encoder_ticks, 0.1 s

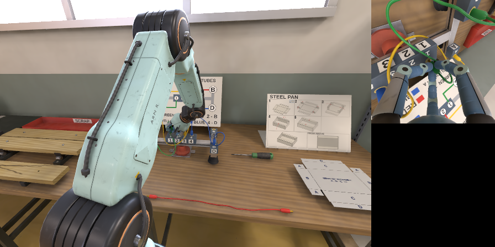R joints 12 36 103 76 40 -124, 597 30 134, 44 53 -72, 47 55 69, 8, tips 0 -9 144, 12 5 146, -13 5 146. Torso joints 316. Base. Camera -146 -159 578, 87 14 -47, 14 -99 -3
2182,2461,3224,2911,2502,634,8,0,-9,144,12,5,146,-13,5,146,316,0,0,2048

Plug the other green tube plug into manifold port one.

2173,2459,3215,2872,2487,678,0,0,-8,143,0,3,140,-2,3,141,316,0,0,2048
